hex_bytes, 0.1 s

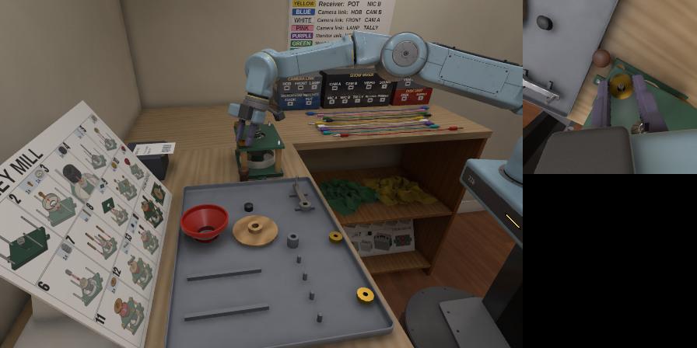R -37 331 746, -24 94 -26, -74 0 67, 26. Camera 451, 0 50 86, 100 0 0

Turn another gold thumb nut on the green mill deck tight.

8188008097937FA93DAC9
